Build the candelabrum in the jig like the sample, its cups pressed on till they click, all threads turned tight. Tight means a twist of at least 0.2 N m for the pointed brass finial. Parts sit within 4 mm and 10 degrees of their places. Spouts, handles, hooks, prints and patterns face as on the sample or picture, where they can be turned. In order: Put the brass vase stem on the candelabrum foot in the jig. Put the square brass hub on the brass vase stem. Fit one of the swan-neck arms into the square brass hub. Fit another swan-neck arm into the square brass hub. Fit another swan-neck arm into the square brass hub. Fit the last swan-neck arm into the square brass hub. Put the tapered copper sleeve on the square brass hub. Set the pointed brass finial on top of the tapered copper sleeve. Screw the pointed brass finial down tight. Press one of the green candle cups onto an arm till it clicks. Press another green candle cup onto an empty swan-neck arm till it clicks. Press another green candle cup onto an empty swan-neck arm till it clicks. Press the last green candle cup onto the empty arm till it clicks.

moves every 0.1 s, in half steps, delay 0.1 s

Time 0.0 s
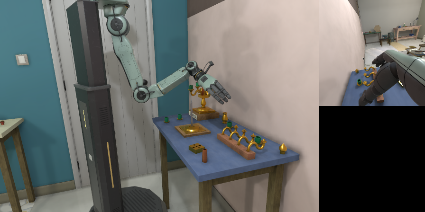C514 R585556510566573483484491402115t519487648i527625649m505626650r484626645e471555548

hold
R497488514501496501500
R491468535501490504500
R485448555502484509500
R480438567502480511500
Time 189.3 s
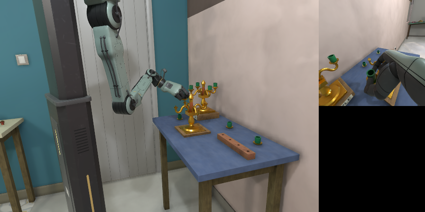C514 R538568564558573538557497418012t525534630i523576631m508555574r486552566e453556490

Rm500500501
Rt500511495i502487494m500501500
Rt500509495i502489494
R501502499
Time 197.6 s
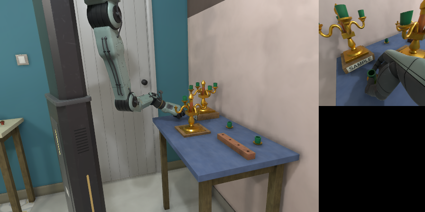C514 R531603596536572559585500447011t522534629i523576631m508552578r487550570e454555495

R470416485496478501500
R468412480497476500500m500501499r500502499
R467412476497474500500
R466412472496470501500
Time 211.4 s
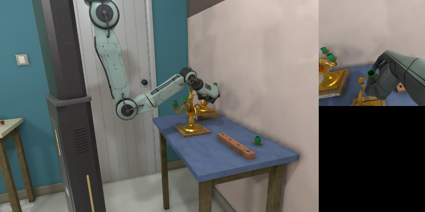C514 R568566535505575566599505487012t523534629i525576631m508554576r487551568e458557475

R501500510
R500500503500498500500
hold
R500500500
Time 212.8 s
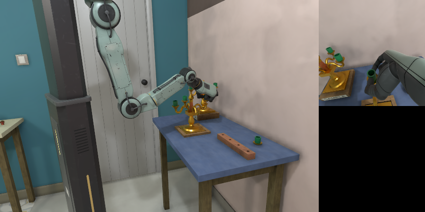C514 R569567546504574568599506488012t523534629i525576631m508554576r487551568e461557478

hold
R500500500
hold
R501504501
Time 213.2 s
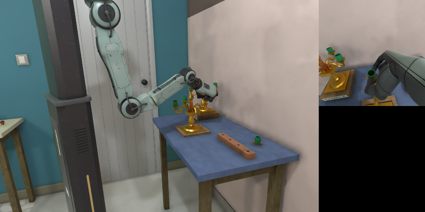C514 R569567547504573568599506487012t523534629i525576631m508554576r487551568e461557478

R503506500
R500508500
R500508500
R500510500
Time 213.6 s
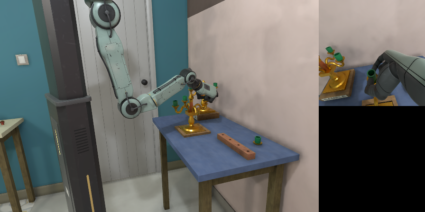C514 R569569547504573568599506487012t523534629i525576631m508554576r487551568e461557478

R500508500
R499504499
R499502499
hold
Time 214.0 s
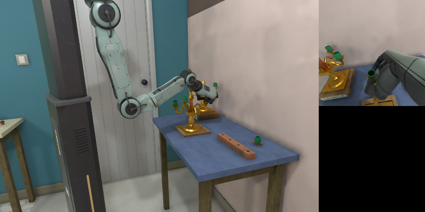C514 R569570546504573568599506487012t523534629i525576631m508554576r487551568e460557478

hold
R500504500
R500510500
R500512500
R500518500
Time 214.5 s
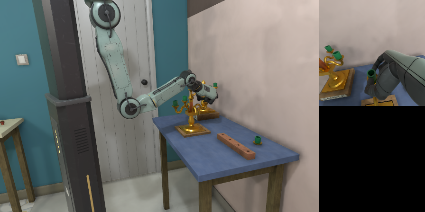C514 R569571547504573568599506487012t523534629i525576631m508554576r487551568e460557478

R501522501
R501524501
R501524501
hold
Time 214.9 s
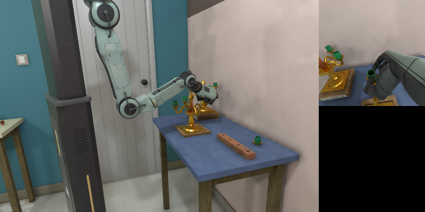C514 R569571546505573568599505488012t524534629i525575630m508554576r487551568e460557478

hold
R501518501t500512495i501488495
R501514501t499500500i500499500
Rt500499500i500501500
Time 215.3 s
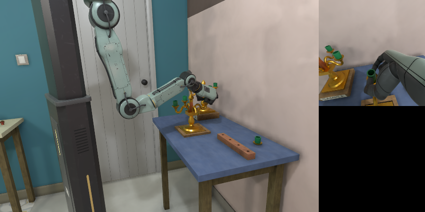C514 R569571546505573568599505488012t525533629i525575630m508554576r487551568e460557478

hold
Rt499499500i500501500
Rt499499500i500501500
Rt499495500i500505500
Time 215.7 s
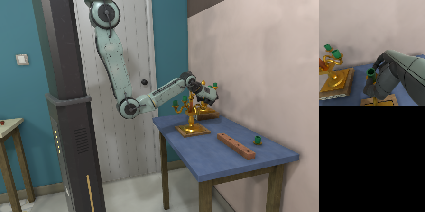C514 R569572547504573568599506488014t525532629i525577630m508554576r487551568e460557478

Rt499495500
Rt499496500
hold
R499490490t499496500i498507501m500499506r500498505
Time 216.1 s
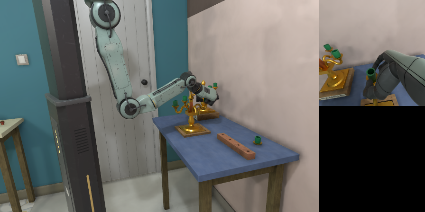C514 R569573547504573568599506487022t524527629i525581630m508554576r487551568e460557478

R497472473t497492501i497509500m500500507r500497507
R505470449500506497500t497493504i497509503m500500507r500498508
R521484429500516497500t498497503m500500507r500500507
R534504419499522499500t499501501i499502502m500499506
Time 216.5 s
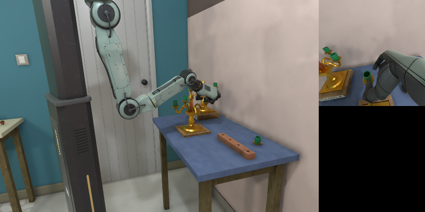C514 R570568540506573568599505485033t522520631i522590631m508554583r487548574e459557476

R543522420499526499500r500500503
R547534421499528499500
R550536424499530499500m500500501
R548534426499530499500
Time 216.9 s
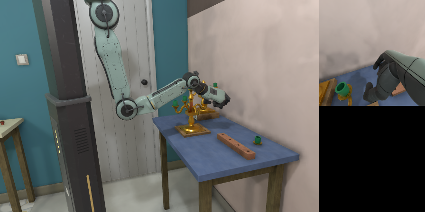C514 R579572523519573565594504467032t521521632i521592633m508553589r487548579e458557475

R548534426497530497500
R548536426497530497500
R546538425499530499500
R541542424499530499500
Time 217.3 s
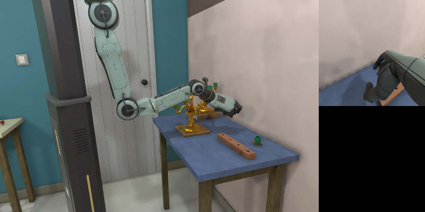C514 R591580506534573559585503447032t521521632i521592633m508553589r487548580e460557474

R536546421497530497500
R531548425499530496500
R530552426499530496500
R531558433499528496500
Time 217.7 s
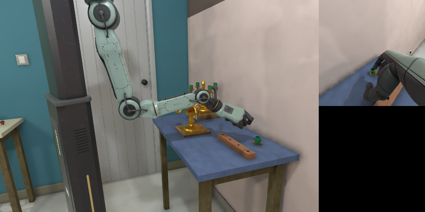C514 R600590488547573550572501430032t521521632i521592633m508553589r487548580e463557473

R533560445497526497500
R534554466499520499500
R533540489499514499500
R525526501
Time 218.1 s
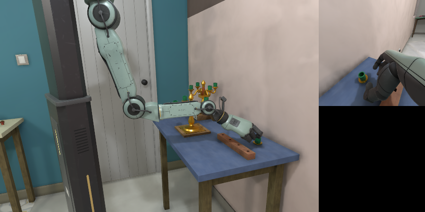C514 R608602476557572540558500418032t521521632i521592633m508553589r487548580e469555473

R517514506
R508504506
hold
hold
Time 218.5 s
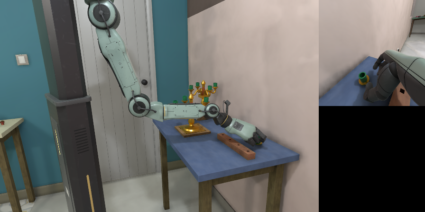C514 R612606476558572538555499417032t521521632i521592633m508553589r487548580e474554473

hold
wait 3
R519514512501502499500t501503497i501496497
R537526523t501505497i501495497
R543526526
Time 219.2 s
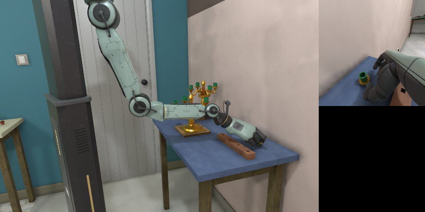C514 R613607477559572538555499416031t521522631i522591632m508553589r487548580e476553474

R534522523501500501500i500496499
R518512513i500495500
Rt500501500
Rt500504500i500495500
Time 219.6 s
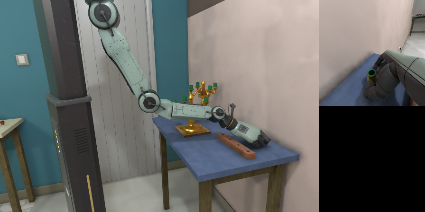C514 R621612482558572538555500416024t522526629i522585630m508553589r487548580e485550476

Rt500505500i500495500
Ri500495500
Rt500503500i500495500
Rt500503500i500495500
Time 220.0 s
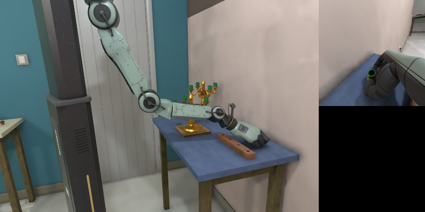C514 R620612482558572538555500416016t522530629i523579630m508553589r487548580e485550476

Rt500501500i500501500
Rt501506497i501493496m500500499r500500499
Rt502515494i503485492m500499496r500500496
Rt502520491i504479489
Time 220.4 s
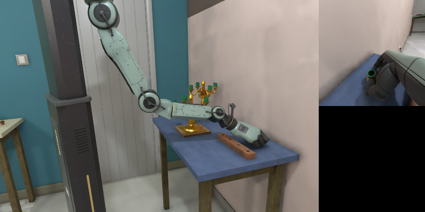C514 R620612482558572538555500416013t522532629i523577630m508553589r487548579e485550476

Rm500500496r500500496
Rt502522490i505478489m500500496r500500497
Rt502518492i504481491m500500496r500500497
R500498500t501514494i503485493m500500496r500501497
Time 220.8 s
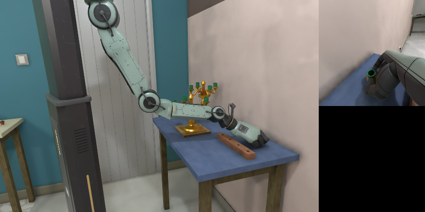C514 R620612482558572538555500416011t523533629i523576631m508552584r487548574e485550476

R496482501t500510496i502489495m500500496r500501497
R489460502m500500496r500501497
R469446507500504500500m500500497r500501497
R447442513500508500500t501511495i503487494m500501498
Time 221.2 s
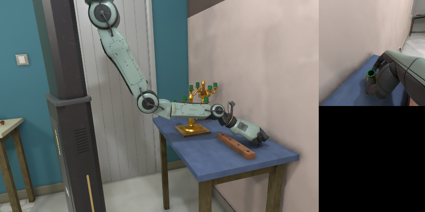C514 R619607482558572538555500416011t522533629i523576631m508552579r487549570e483551475

R430442521500508500500t501514493i503484492m500501498r500501498
R418444524501510501500t501516492i503482491m500502499r500502499
R413446523501510501500t501519491i503480489
R411448525501510501500t502521490i505478488
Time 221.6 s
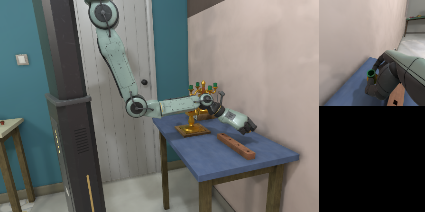C514 R604594486560572534549501413012t522534629i523576631m508554576r487551568e468556476

R411450525501510501500t502522489i505478487
R410450526500510503500
R411452527500510503500
R410454529501508501500
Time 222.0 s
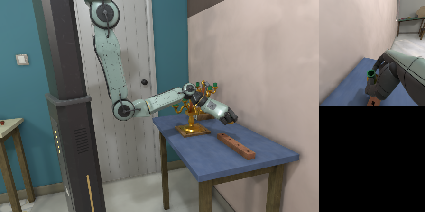C514 R584583490562572530541502409012t522534629i523576631m508554576r487552568e452558474

R410458532501508501500
R409462534501508501500
R409466537501508501500
R408470541501508501500
